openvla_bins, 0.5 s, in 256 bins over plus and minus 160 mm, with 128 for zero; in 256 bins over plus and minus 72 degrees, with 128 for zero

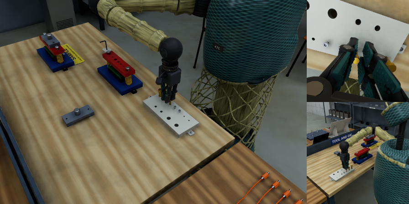R 64 -24 1133, -1 74 67, -61 -53 59, 12. Base. Camera 1632, 1 -74 -67

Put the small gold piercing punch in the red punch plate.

111 71 97 128 128 128 0 128 128 128
